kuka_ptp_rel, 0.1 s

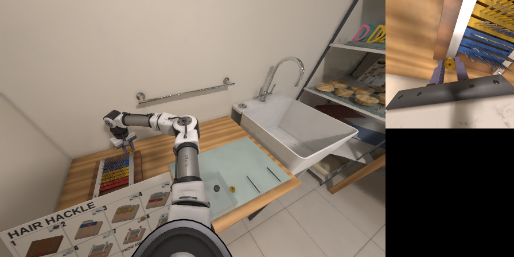R joints 15 91 -97 80 93 -83 -154, 780 254 837, 0 0 -100, -63 77 0, 26. Torso joints 618. Base. Camera 253 -15 1417, 74 -14 -66, -18 -98 0

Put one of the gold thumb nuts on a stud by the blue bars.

PTP_REL {A1 -0.02, A2 -0.24, A3 -0.12, A4 0.09, A5 -0.23, A6 0.16, A7 0.14}
GRIP(0.2)
